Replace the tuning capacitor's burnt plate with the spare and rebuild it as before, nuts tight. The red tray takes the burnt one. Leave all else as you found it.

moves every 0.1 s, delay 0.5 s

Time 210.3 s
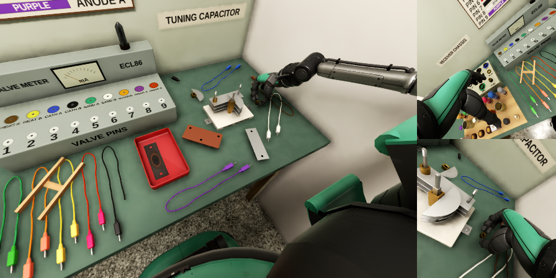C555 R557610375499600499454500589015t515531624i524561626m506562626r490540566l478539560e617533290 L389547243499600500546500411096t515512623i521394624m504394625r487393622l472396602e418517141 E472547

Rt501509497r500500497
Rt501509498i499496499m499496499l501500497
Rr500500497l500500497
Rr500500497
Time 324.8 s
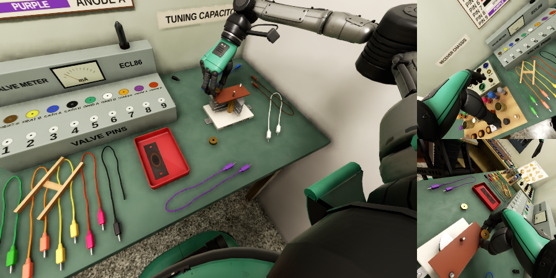C555 R515589360501600500424501435018t515530624i524564625m506564624r490541558l479540552e586529319 L389547243499600500546500411096t515512623i521394624m504394625r487393622l472396602e418517141 E472547

R499500499500544501500
R499500499500544501500
R499500499500546500500
R499500499500547500500
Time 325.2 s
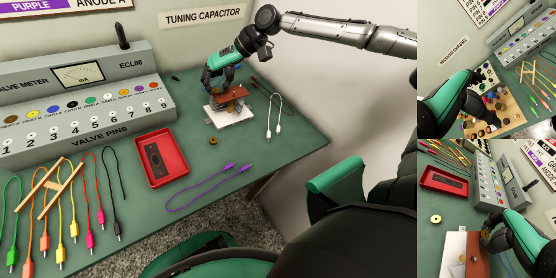C555 R515589360501600499400501510018t515531624i524564625m506564625r490542557l478541551e602528308 L389547243499600500546500411096t515512623i521394624m504394625r487393622l472396602e418517141 E472547

R499500499500552499500
R499500500500558499500
R499500500501563499500
R499500500501564499500e448491534
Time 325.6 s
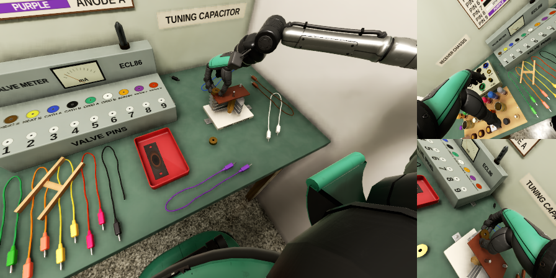C555 R515589360499600499425500566018t515531624i524564625m506564625r490542556l478542551e607529303 L389547243499600500546500411096t515512623i521394624m504394625r487393622l472396602e418517141 E472547

R499500500500564499500
R499499501500564499500e445495525
R499500501500563499500e449500519
R499500500499561499500t502510497i499494498r500501500e452488513
